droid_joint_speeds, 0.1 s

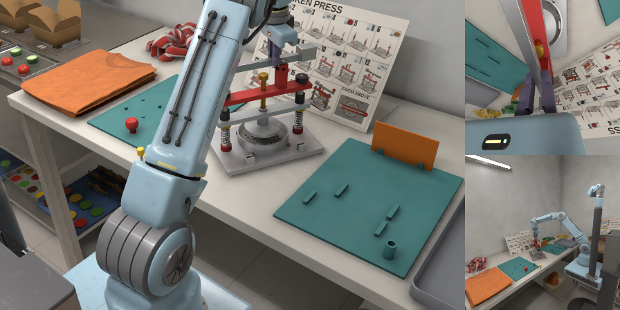R joints -5 37 22 73 -39 87 32, 622 170 1090, 0 -1 -100, 50 86 -1, 12. Torso joints 533. Base. Camera -248 -421 1580, 62 51 -59, 63 -78 -2

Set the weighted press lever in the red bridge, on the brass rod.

[-0.02, 0.01, 0.00, 0.00, 0.00, -0.01, 0.02, 1.00, 0.000, 0.000, 0.000, 0.00]
